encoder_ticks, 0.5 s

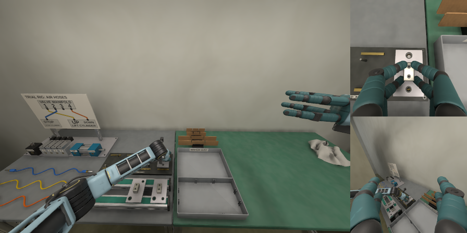R joints 31 46 25 111 -72 80 -102, 467 -291 1385, 57 82 -7, 80 -57 -18, 112, tips 19 -66 131, 19 66 131, -19 66 131, -19 -66 131. L joints 53 23 -64 78 -151 71 -36, 631 117 932, 53 3 -85, 6 -100 1, 5, tips 19 11 128, 19 -10 129, -19 -15 130, -19 16 130. Torso joints 791. Base. Camera 145 5 1515, 86 7 -51, 8 -100 0
2406,2574,2334,3309,1226,2956,888,112,19,-66,131,19,66,131,-19,66,131,-19,-66,131,2648,2306,1322,2936,335,2856,1644,5,19,11,128,19,-10,129,-19,-15,130,-19,16,130,791,0,0,2048

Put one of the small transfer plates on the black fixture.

2406,2574,2335,3310,1226,2956,888,112,19,-66,131,19,66,131,-19,66,131,-19,-66,131,2636,2301,1314,2917,324,2831,1648,0,19,-5,120,19,17,112,-19,17,112,-19,-17,111,791,0,0,2048
